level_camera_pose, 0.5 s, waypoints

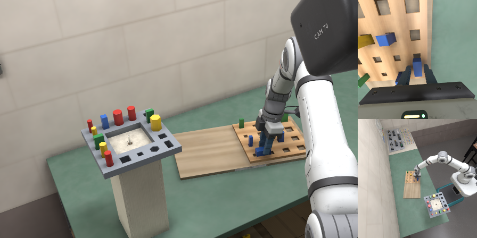R 228 908 1130, -16 99 -2, 17 1 -99, 34. Camera 1738, -4 56 83, 100 7 0
R557727533484599498517501401034

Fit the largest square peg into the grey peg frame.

R554726532540591506517499401034
